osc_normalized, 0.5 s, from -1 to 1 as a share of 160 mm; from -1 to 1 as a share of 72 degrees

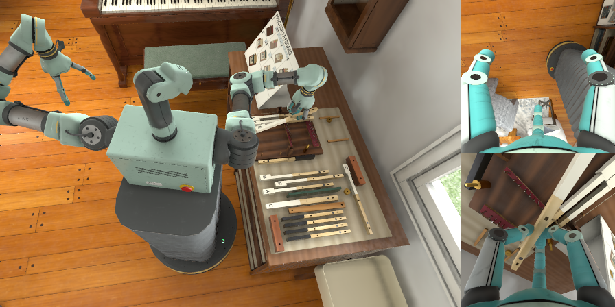R 400 -463 140, -3 1 -100, 88 48 -2, 7, tips 0 -16 145, 6 7 142, -4 7 142. L 289 454 300, 0 0 -100, 64 -76 0, 142, tips 0 82 147, 71 -41 147, -71 -41 147. Base. Camera -346 -190 1082, 47 1 -88, 11 -99 5

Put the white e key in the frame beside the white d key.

[0.044, -0.028, -0.286, 0.000, 0.002, -0.091, 0.83, 0.000, 0.000, 0.000, 0.000, 0.000, 0.000, 0.000, 0.000, 0.000, 0.000, 0.000, 0.000, 0.000, 0.000, 0.000, -1.00, 0.000, 0.000, 0.000, 0.000, 0.000, 0.000, 0.000, 0.000, 0.000, 0.000, 0.000, 0.000]
